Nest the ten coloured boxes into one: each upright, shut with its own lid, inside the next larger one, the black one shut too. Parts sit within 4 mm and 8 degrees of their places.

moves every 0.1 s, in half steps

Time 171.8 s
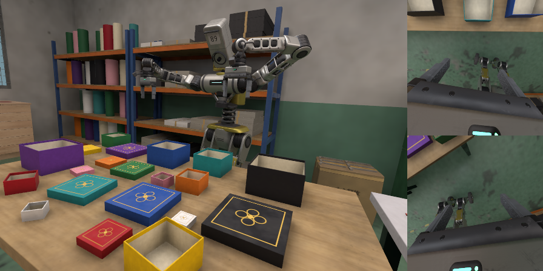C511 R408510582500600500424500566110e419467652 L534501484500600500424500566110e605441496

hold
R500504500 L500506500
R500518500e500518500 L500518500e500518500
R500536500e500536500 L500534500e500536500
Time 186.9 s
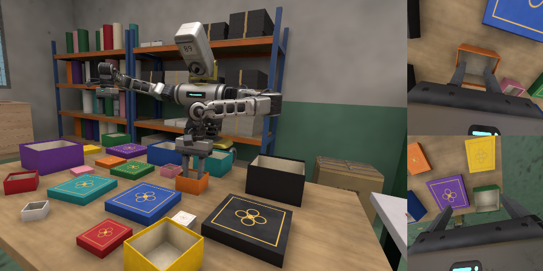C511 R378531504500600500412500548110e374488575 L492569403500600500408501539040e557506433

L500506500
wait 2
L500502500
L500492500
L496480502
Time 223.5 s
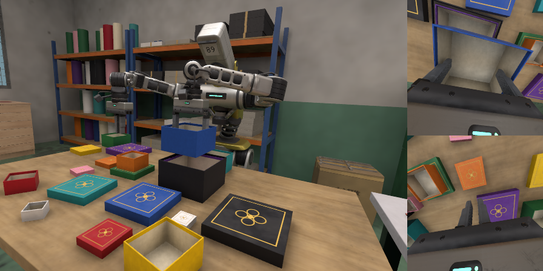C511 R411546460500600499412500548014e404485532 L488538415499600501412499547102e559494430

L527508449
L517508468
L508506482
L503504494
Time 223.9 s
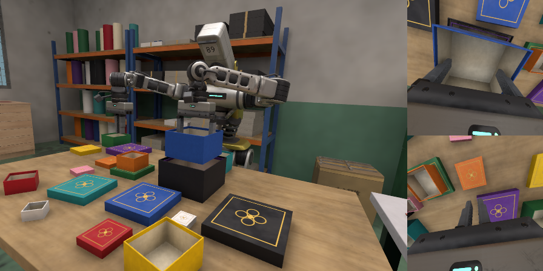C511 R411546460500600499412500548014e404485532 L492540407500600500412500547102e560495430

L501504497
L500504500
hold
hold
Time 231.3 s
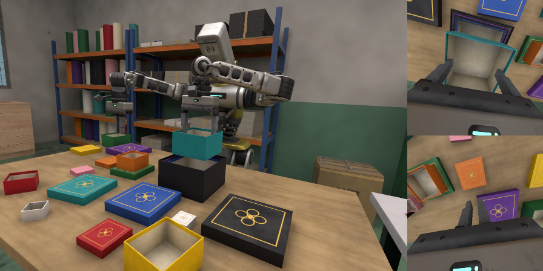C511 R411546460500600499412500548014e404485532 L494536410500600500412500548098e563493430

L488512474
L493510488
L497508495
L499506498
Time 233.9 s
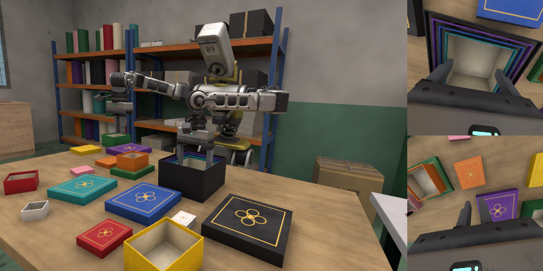C511 R411546461500600499412500548019e403485533 L492561407500600500412500548096e561504429

R478504546500502500540 L500488500
R468506563502502499518 L500472500
R459508579502502499500 L505448497
R453508589500502500500 L515432490
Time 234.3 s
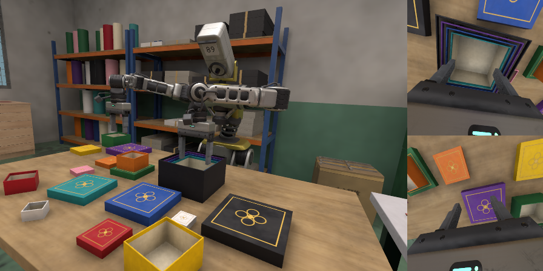C511 R403547476500600500413500549068e400487546 L493553406500600500412500548088e561501429

R453508594500502500500 L543446470
R453508594500504500500 L569470451
R455510593 L585488439
R455510593502502499500 L589494438e556494501
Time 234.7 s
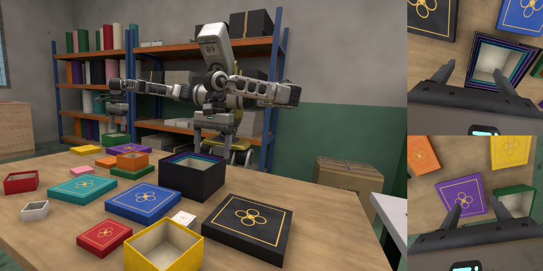C511 R393549496500600499414501551068e399492566 L508547396500600500412500548088e570498429

R452510592503502501500 L587496439e549494503
R452510592 L585496440e543496504
R457510588500502500500 L581498444e537498505
R461512578502504499500 L572498452
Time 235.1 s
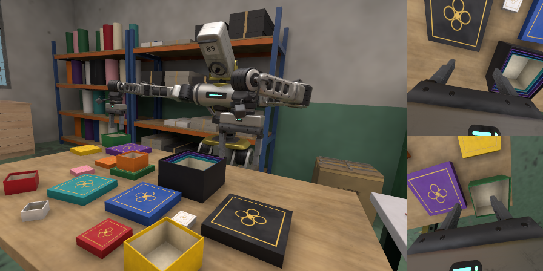C511 R383551516500600499415501553068e403497584 L526546383500600500412500548088e580497430

R469514560 L551498463
R477512542 L530498476
R487510526 L515500490
R494508515
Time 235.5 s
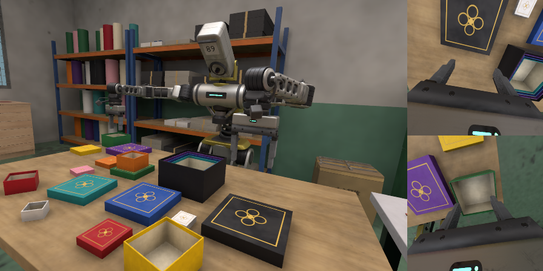C511 R379554524500600500415500553068e406500590 L532545379500600500412500548088e582497430

R497506506
R498504501
R500504500
hold
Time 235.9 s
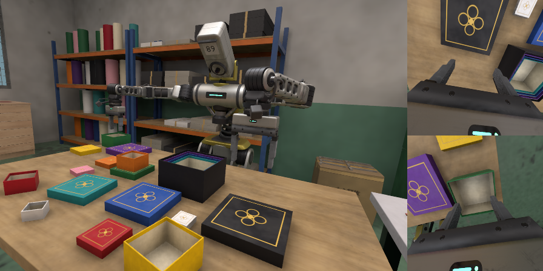C511 R379555524500600500415500553068e406501591 L532546379500600500412500548088e582497430

hold
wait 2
R500514500
R500528500498502501500
R500538500
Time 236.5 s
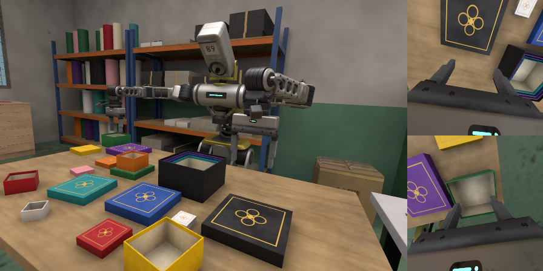C511 R379557524500600500416500554068e406501591 L532546379500600500412500548088e582497430

R500540500
R499532498
R499520498
R500512500
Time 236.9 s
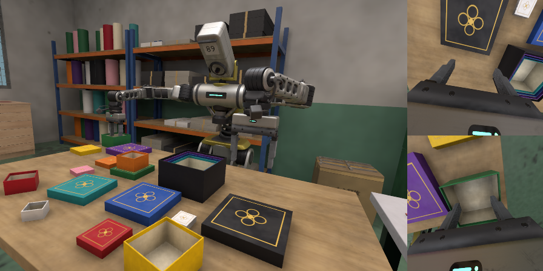C511 R379564524500600500416500554068e406501591 L532546379500600500412500548088e582497430

R500508500500500500521
R500504500
R500502500
hold
R500500500
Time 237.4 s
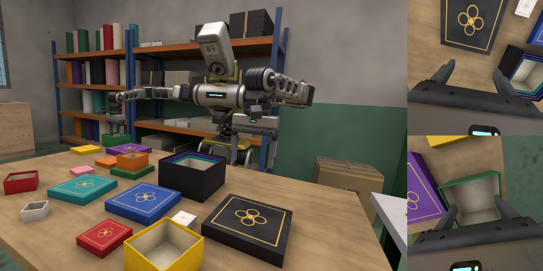C511 R379565524500600500416500554085e406501591 L532546379500600500412500548088e582497430

R502490499
R505476497
R518454488
R537442475
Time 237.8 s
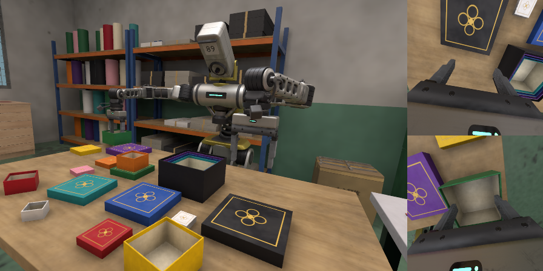C511 R382558522500600500416500554085e406501591 L532546379500600500412500548088e582497430

R558446459500498500500
R572458449
R582472446
R587480443
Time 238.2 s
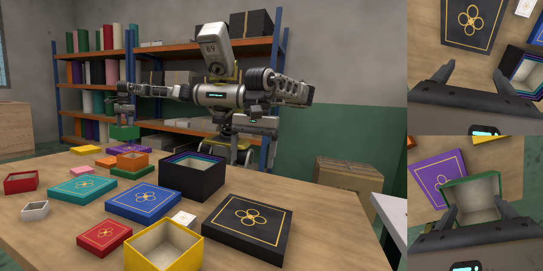C511 R397550512500600500415500553085e403498585 L532546379500600500412500548088e582497430

R588484440499498498500e484474445
R590484439e484464438
R590484439e486466425
R590484439e491464416
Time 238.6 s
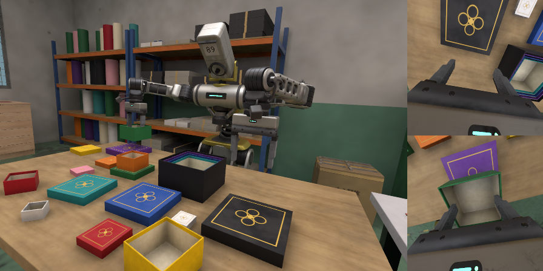C511 R417547499500600500415500553085e400492571 L532546379500600500412500548088e582498430

R590486439500498500500
R590484439
R590486439499498498500
R590486439
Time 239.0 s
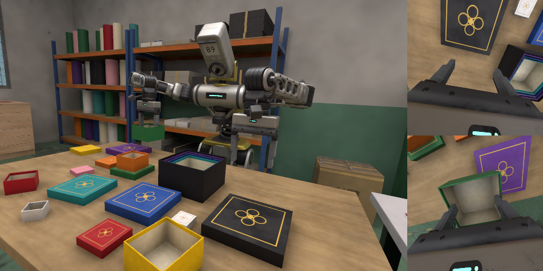C511 R436544485500600500414500552085e400484551 L532546379500600500412500548088e582498430

R590486439e526468401
R590484439e537468400
R588484440500498500500e543472404
R590486439e548480408
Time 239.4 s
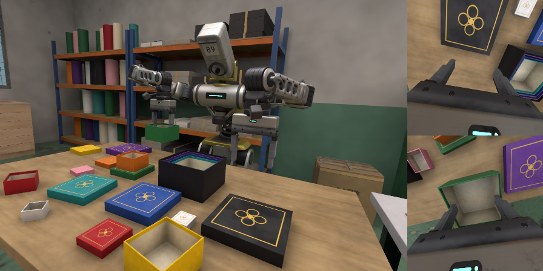C511 R453541474500600500414500551085e407478529 L532546379500600500412500548088e582498430

R590486439497498499500e555482413
R590486439e563486415
R590484439499498498500e569486421
R590484439
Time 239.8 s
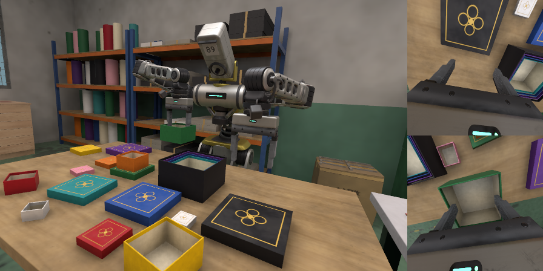C511 R475538459500600500413500550085e420475510 L532546379500600500412500548088e582498430

R588484440
R588486440498498501500
R588488440
R586488441
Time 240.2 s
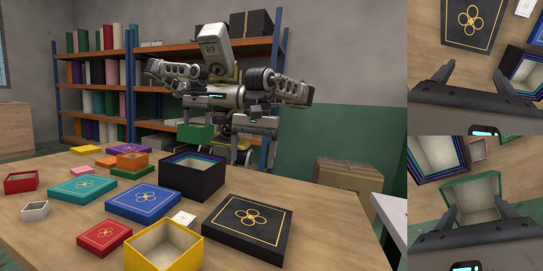C511 R494535446500600500413500549085e438474496 L532546379500600500412500548088e582498430

R579492445499498498500
R572496452
R550504466
R526508481
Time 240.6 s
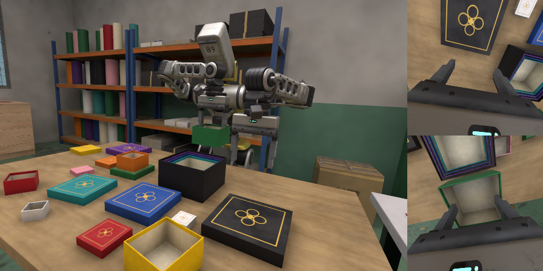C511 R508535438500600500413500549085e455477488 L532546379500600500412500548088e582498430

R509506491
hold
hold
R497500499
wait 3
R497500499
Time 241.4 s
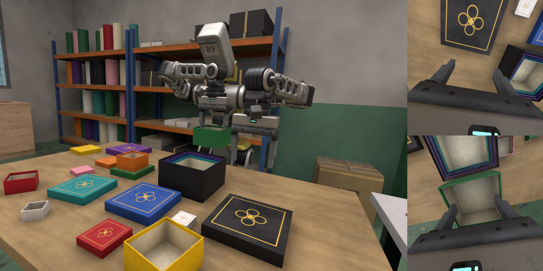C511 R508535437500600499413501549085e457478488 L532546379500600500412500548088e582498430

hold
hold
hold
B503500500
B515500501
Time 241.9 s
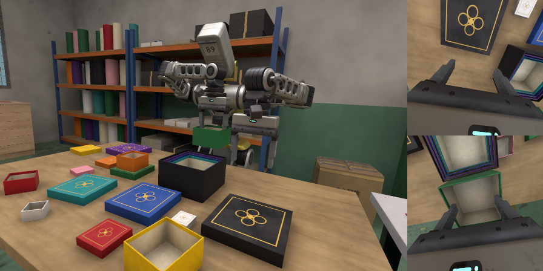C511 R508535437500600499413501549085e456478488 L531545379500600500412500548088e582498430

B531500501
B545500501
B553500502
B554500502
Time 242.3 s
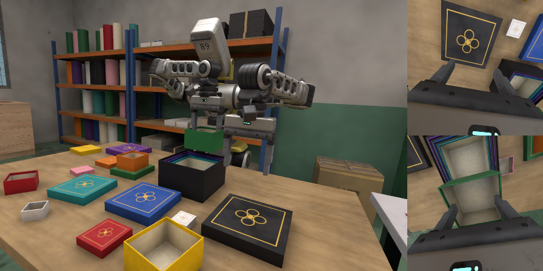C511 R501535424500600499412501548085e448478472 L525546366500600500412500548088e574498415

B548500502
B536500501
B521500501
hold
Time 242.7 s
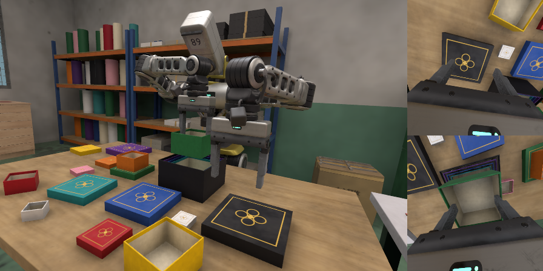C511 R492536406501600500412501548085e441478458 L516546349500600500412500547088e567498401

hold
hold
hold
hold
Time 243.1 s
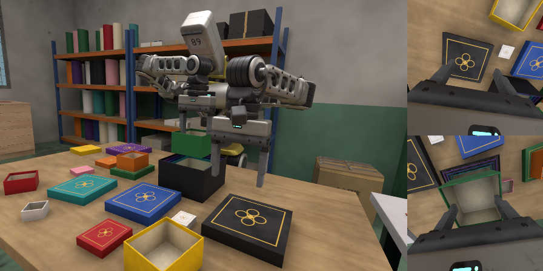C511 R493535407500600499412501548085e441478458 L517546350500600500412500547088e567498401

hold
hold
R499512498
R499524498
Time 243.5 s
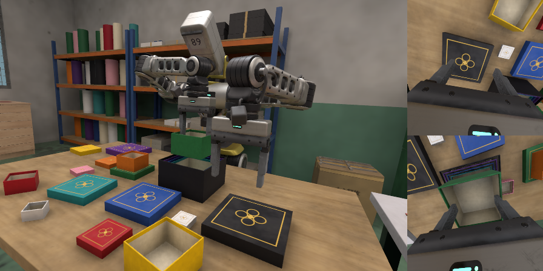C511 R492537407500600499412501548085e441478458 L517546350500600500412500547088e567498401

R499526498
R500522500
R500514500
R500508500
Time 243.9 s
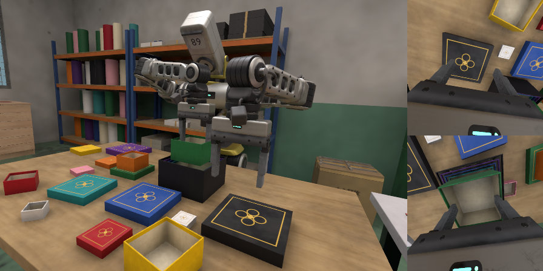C511 R492541407500600499412501548085e440481457 L517546349500600500412500547088e567498401

hold
R500502500
hold
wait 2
R501510502
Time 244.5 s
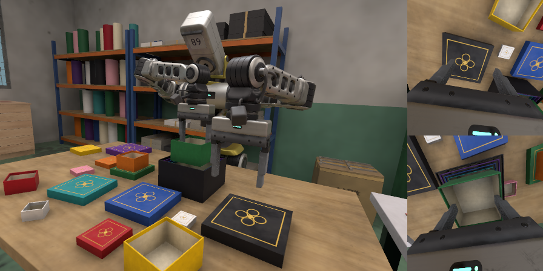C511 R492541407500600499412501548085e440481457 L517546349500600500412500547088e567498401

R501524502
R500542500
R500554500
R501560502
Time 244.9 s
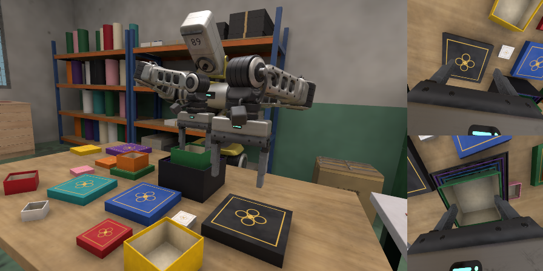C511 R492550407500600499412501548085e440485456 L517546349500600500412500547088e567498401

R500556500
R500546500
R500534500
R500522500
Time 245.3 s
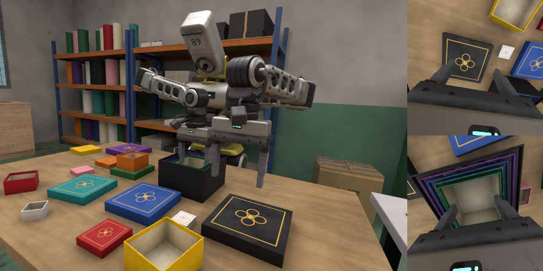C511 R492560407500600499412501548085e440490455 L517546349500600500412500547088e567498401

R500514500
R500508500
R500504500
R500502500
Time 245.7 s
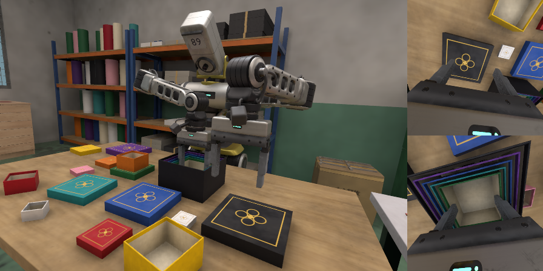C511 R492562407500600499412501548085e440492455 L517546349500600500412500547088e567498401

hold
hold
R500500500500500500490 L493502495496502502466
R500498500 L483504486493502504500
R502488499 L465508473486504508500
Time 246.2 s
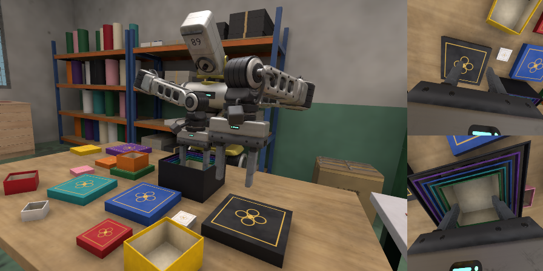C511 R492562407500600500412500548075e440492455 L515546348499600497412500548053e566498401

R500472500 L451510460481506510500
R496446500 L439512449475508513500
R486428503 L431514444473510517500
R453438509 L429516443471510518500
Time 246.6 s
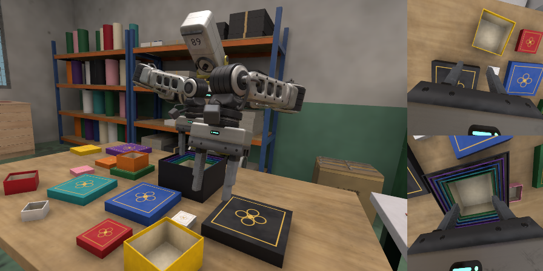C511 R491552407500600499412501548075e439486456 L503549338488598481415500553054e559500400

R418464517 L429516443471510518500
R397484519e417480536 L432516446471508518500
R393494521e418484542 L440516451475508518500
R393496521 L453514464483506514500
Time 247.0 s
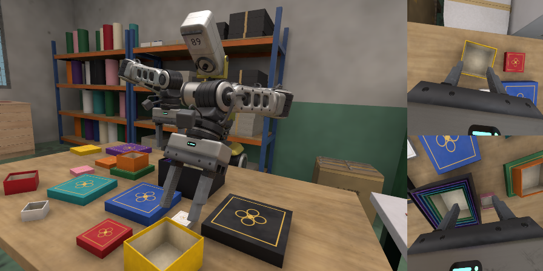C511 R469547412501600499412501548075e422481464 L487553326473589463419500559054e551505400

R393496521501498502500 L466512475487504509500
R399496520 L480510484491502505500
R412498518 L491510491495502503500
R437498513 L495506496
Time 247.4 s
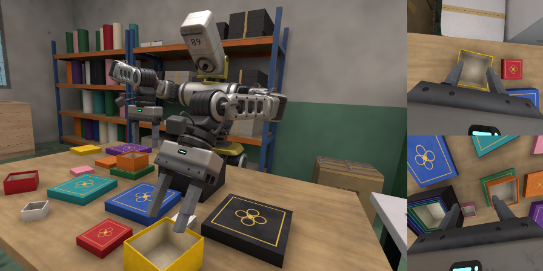C511 R448546416500600499412500547075e408482474 L483555323469586459420500560054e547507400

R462500509 L499504498
R483500502
L500502500
R500500500
hold
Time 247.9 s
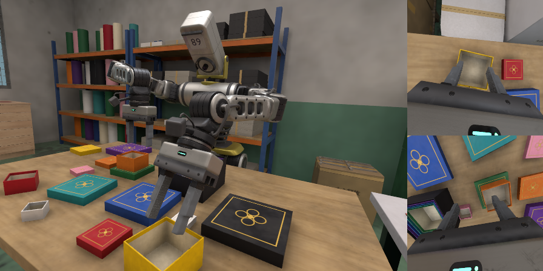C511 R445546416500600500412500547075e405482476 L483555323469586459420500560054e547507400

hold
hold
L500514500
L500526500498500501500
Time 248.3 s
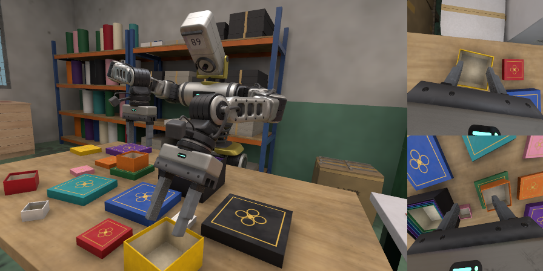C511 R445546417500600500412500547075e405482476 L483557323469586459420500560054e547508400

L500536500e503508501
L502538499e498510501
L500530500
L500520500
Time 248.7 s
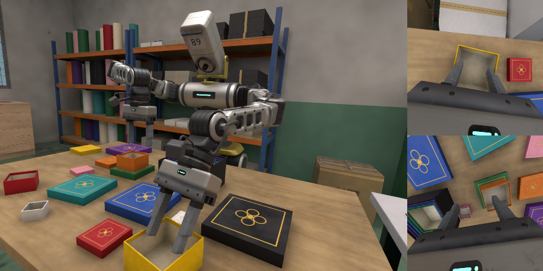C511 R445546417500600500412500547075e405482476 L483564323469585458420500560054e547511401

L500510500
L500508500500500500521
hold
L500502500
L500502500
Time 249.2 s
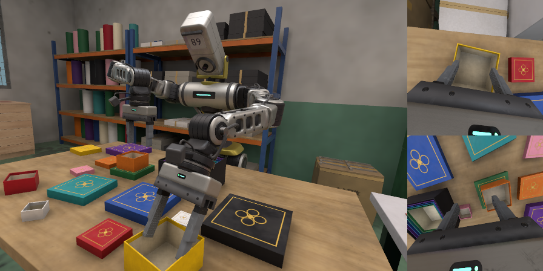C511 R445546417500600500412500547075e405482476 L483565323469585458420501560071e546511401

L500500500
L500490500
L500476500
L501450502
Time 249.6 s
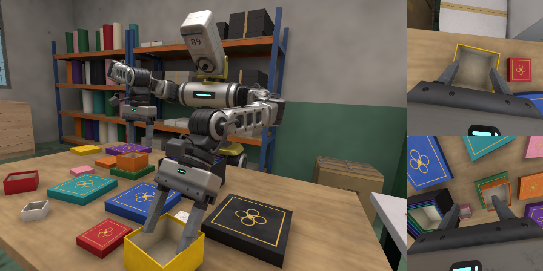C511 R445546417500600500412500547075e405482476 L483563323469585458420500560071e547510401

L501430511
L501418522
L504418537500498500500
L505428556500496500500
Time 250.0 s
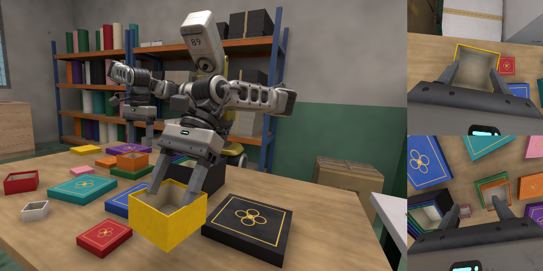C511 R445546417500600500412500547075e405482476 L484545329469585458420501559071e553504400

Re500500500 L507442573e560468502
L509462588502496499500e563472507
L510478599503494501500
L510490604503494501500
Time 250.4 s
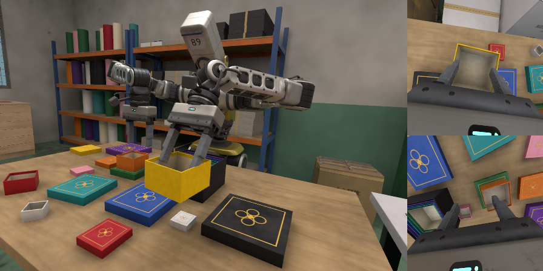C511 R445546417500600500412500547075e405482476 L486537348471585457417500556071e566498401

L508496604500496500500
L509498606500496500500
L510498608502494499500
L510498608502494499500
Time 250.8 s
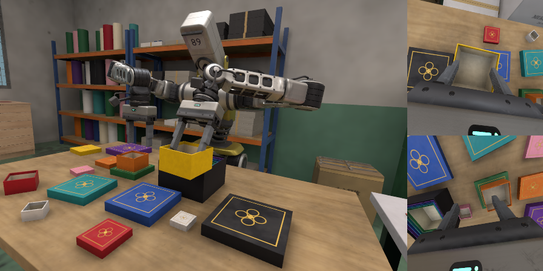C511 R445546417500600500412500547075e405482476 L488536371473585455415501553071e574498403

L509500606502494499500e511492503
L509500606503494501500e501490502
L509500606503494501500e493490499
L507502603502496499500e482492496
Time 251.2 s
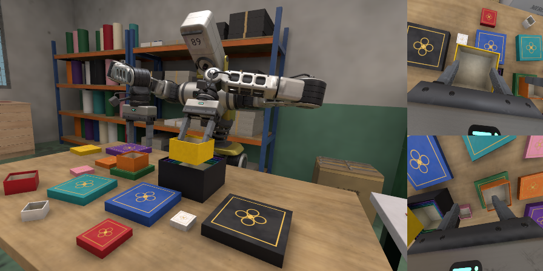C511 R445546417500600500412500547075e405482476 L491536393474585454413500549071e576496403

L507508594502496499500e478496493
L506520567e479504495
L502530538e485508497
L500530516
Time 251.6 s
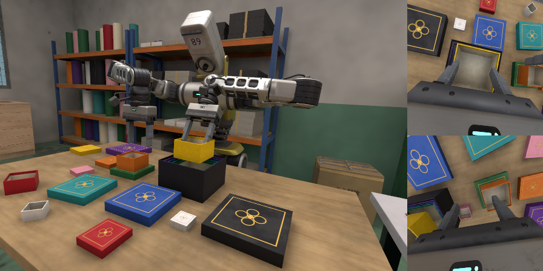C511 R445546417500600499412500547075e405482476 L492539405475585454412500548071e572496402

L501522506
L501512502
L500506500
hold
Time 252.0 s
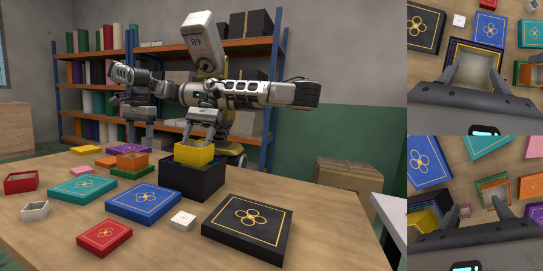C511 R445546417500600500412500547075e405482476 L492543406475586455412500548071e572498402

L500502500
L500502500
hold
hold
L500514500499498498500
